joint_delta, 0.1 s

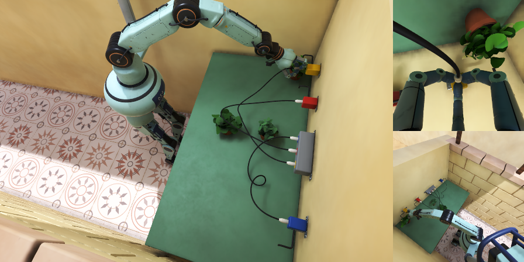R joints -13 53 72 2 2 -44, 779 188 148, 72 18 -67, 33 76 56, 11, tips 0 -15 132, 12 6 132, -11 5 132. Torso joints 314. Base. Camera 655 -669 1043, -26 42 -87, 95 28 -15

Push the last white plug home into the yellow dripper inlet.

R501509486491495513489t500508495i491492493m509493492 B500500500
